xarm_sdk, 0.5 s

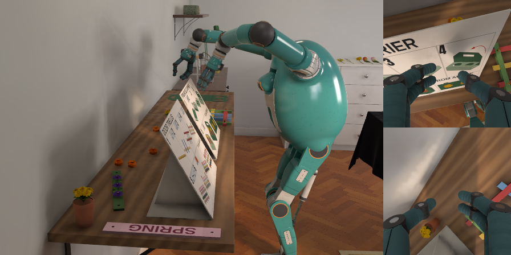R 593 -188 243, 45 3 -89, -73 -56 -39, 35, tips 0 -27 146, 12 26 146, -12 25 146. L 467 148 243, 42 -8 -90, -34 -94 -7, 35, tips 0 26 145, 12 -26 146, -12 -26 146. Base. Camera 497 2082 582, 1 -96 -27, -100 -1 1
right.set_servo_cartesian([593.1, -187.5, 242.5, -156.4, -13.2, -58.1])
right.set_gripper_position(236)
right.move_thumb(0.0, -26.9, 145.7)
right.move_index(11.5, 25.5, 146.0)
right.move_middle(-11.5, 25.1, 146.2)
left.set_servo_cartesian([467.3, 147.6, 243.3, -175.6, -25.1, -21.5])
left.set_gripper_position(234)
left.move_thumb(0.0, 26.2, 144.9)
left.move_index(11.5, -25.6, 146.3)
left.move_middle(-11.5, -25.5, 146.3)
base.move(0.0, 0.0, 0.0)

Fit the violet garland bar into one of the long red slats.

right.set_servo_cartesian([593.5, -187.1, 242.4, -156.5, -13.2, -58.1])
right.move_thumb(0.0, -26.1, 145.7)
right.move_index(11.5, 25.4, 146.1)
right.move_middle(-11.5, 25.2, 146.1)
left.set_servo_cartesian([467.8, 148.0, 243.0, -175.6, -25.1, -21.5])
left.move_thumb(0.0, 26.3, 144.9)
left.move_index(11.5, -25.7, 146.3)
left.move_middle(-11.5, -25.7, 146.2)
base.move(16.0, 81.2, 3.0)
